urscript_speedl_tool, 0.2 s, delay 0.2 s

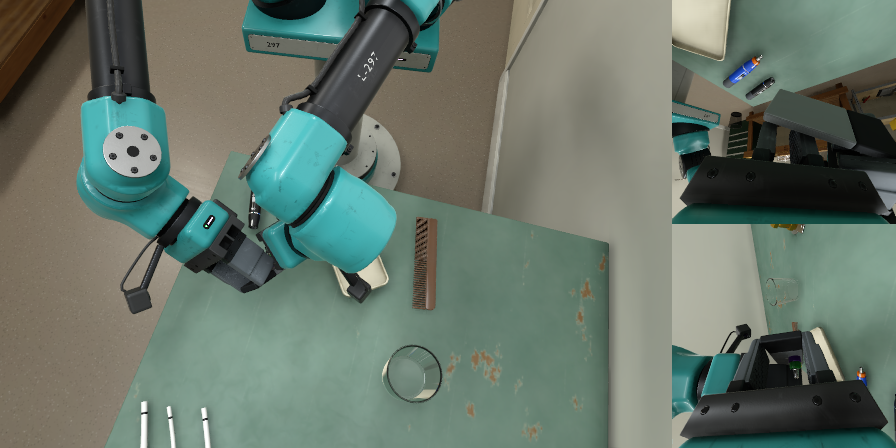R -93 538 165, 75 52 -41, -55 83 5, 43. L -56 557 223, -41 87 26, -76 -17 -63, 18. Camera 1588, 3 92 40, 100 -3 0

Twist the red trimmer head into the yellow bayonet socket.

speedl(in_tool([0.000, 0.000, 0.000, 0.00, 0.00, 0.00]), a=5) # right
rq_move(166) # right
speedl(in_tool([-0.005, -0.004, -0.055, -0.19, -0.03, 0.02]), a=5) # left
rq_move(205) # left
